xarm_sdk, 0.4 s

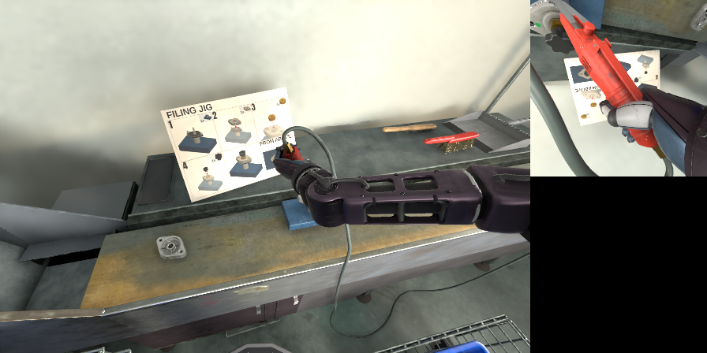R 532 109 262, 97 18 19, -2 76 -66, 0, tips 46 51 79, 22 44 97, 6 25 75, -6 23 78, -16 30 77. Base. Head 22 45. Camera 126 28 572, 66 26 -71, 37 -93 0
arm.set_servo_cartesian([532.4, 108.7, 262.0, -74.2, 47.1, -67.7])
arm.set_gripper_position(0)
arm.move_thumb(45.5, 51.3, 79.0)
arm.move_index(22.4, 44.1, 97.4)
arm.move_middle(5.8, 24.6, 75.4)
arm.move_ring(-6.3, 23.0, 77.7)
arm.move_little(-16.1, 30.3, 76.9)
base.move(0.0, 0.0, 0.0)
head.move(21.6, 45.1)

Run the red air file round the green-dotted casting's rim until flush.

arm.set_servo_cartesian([533.5, 109.6, 265.2, -72.0, 47.6, -64.6])
arm.move_thumb(39.3, 64.0, 69.0)
arm.move_index(17.8, 35.7, 93.6)
arm.move_middle(4.9, 25.0, 71.6)
arm.move_ring(-6.3, 21.5, 74.2)
arm.move_little(-13.8, 27.3, 72.0)
base.move(0.2, 0.0, 0.0)
head.move(21.5, 45.1)
